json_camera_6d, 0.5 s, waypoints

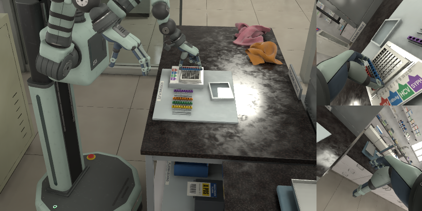R -76 -102 1001, 1 84 54, 95 16 -27, 81, tips 13 -10 103, 18 89 104, 3 90 105, -11 90 102. L 139 -160 1626, 3 85 53, -99 -2 10, 51, tips 13 4 104, 13 -83 106, 5 -36 58, -8 -34 52. Base. Camera 797, -1 -84 -54
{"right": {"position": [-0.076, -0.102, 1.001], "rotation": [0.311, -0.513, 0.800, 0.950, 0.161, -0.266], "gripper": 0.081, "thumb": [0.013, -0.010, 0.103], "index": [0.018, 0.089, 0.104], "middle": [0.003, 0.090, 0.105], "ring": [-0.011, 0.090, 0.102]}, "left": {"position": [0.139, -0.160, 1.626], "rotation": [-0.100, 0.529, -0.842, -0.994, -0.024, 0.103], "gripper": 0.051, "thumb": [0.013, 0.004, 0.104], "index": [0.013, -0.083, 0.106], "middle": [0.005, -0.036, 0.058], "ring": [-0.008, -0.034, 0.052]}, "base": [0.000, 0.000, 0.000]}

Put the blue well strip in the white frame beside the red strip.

{"right": {"position": [-0.076, -0.102, 1.001], "rotation": [0.311, -0.512, 0.801, 0.950, 0.160, -0.267], "gripper": 0.081, "thumb": [0.013, -0.010, 0.103], "index": [0.018, 0.089, 0.104], "middle": [0.003, 0.090, 0.105], "ring": [-0.011, 0.090, 0.102]}, "left": {"position": [0.139, -0.153, 1.630], "rotation": [-0.101, 0.525, -0.845, -0.994, -0.025, 0.104], "gripper": 0.036, "thumb": [0.013, -0.003, 0.105], "index": [0.013, -0.081, 0.106], "middle": [0.005, -0.036, 0.057], "ring": [-0.008, -0.034, 0.052]}, "base": [0.000, 0.000, 0.000]}
